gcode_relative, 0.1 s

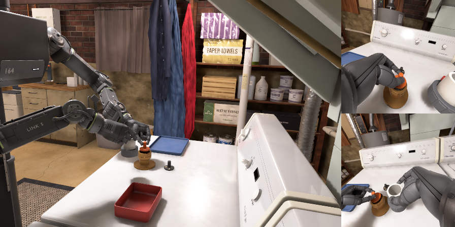R 501 3 150, 21 73 -64, 96 -27 0, 22, tips 12 15 104, 12 63 105, 5 38 52, -8 36 47, -18 35 43. L 526 107 95, 40 -66 -64, -87 -50 -3, 2, tips 13 -30 104, 13 -51 105, 6 -38 53, -9 -35 47, -18 -35 43. Base. Camera 766 -728 424, -16 96 -23, 98 17 3

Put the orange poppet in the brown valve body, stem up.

T1 G91 G1 X0.0 Y0.0 Z0.0 A0.0 B0.0 C0.0 S7.5
T2 G91 G1 X0.1 Y-0.1 Z-4.0 A-0.1 B-0.1 C0.0 S0.0
